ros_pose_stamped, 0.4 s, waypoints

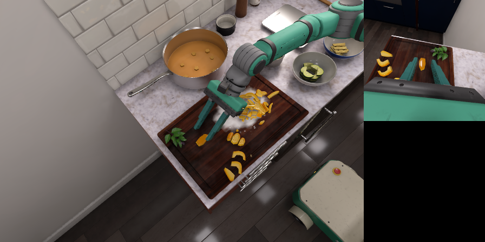R 516 485 70, -3 70 -71, 100 5 0, 47. Camera 261 646 784, 42 -16 -89, -61 -77 -15
pose: {position: {x: 0.5162, y: 0.4849, z: 0.0698}, orientation: {x: -0.639, y: -0.669, z: -0.262, w: 0.274}}
gripper: {position: 0.0473}

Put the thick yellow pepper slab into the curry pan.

pose: {position: {x: 0.5121, y: 0.4878, z: 0.0687}, orientation: {x: -0.639, y: -0.670, z: -0.262, w: 0.274}}
